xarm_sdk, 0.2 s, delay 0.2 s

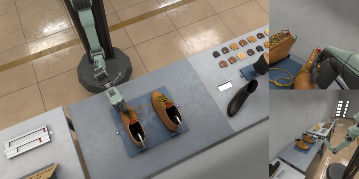R 732 115 106, 61 29 -74, 75 11 66, 0, tips 22 48 128, 25 65 131, 8 54 76, -13 52 68. Camera 1082 100 1236, -38 8 -92, 23 97 -2
arm.set_servo_cartesian([731.6, 114.6, 106.0, 138.5, -8.8, 105.7])
arm.set_gripper_position(0)
arm.move_thumb(21.8, 47.8, 128.3)
arm.move_index(25.0, 65.1, 131.0)
arm.move_middle(8.2, 53.6, 75.7)
arm.move_ring(-13.5, 51.9, 67.7)

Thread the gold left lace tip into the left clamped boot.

arm.set_servo_cartesian([737.0, 105.0, 102.5, 139.2, -3.1, 99.6])
arm.set_gripper_position(1)
arm.move_thumb(23.0, 54.0, 125.2)
arm.move_index(26.2, 58.2, 127.0)
arm.move_ring(-13.5, 52.0, 67.7)
